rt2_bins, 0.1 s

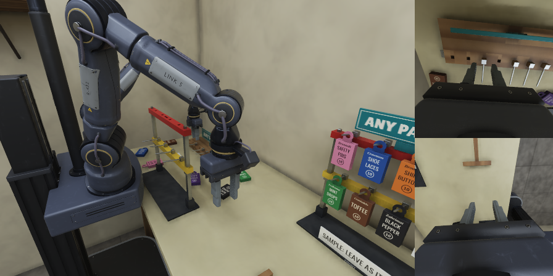R 292 -510 224, 0 0 -100, -100 -5 0, 40. L 557 205 80, 3 0 -100, 0 -100 0, 34. Base. Camera 49 -870 559, 44 81 -38, 87 -49 -2

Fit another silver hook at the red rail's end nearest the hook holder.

0 128 128 128 128 128 128 162 129 128 118 128 128 128 177 128 128 128
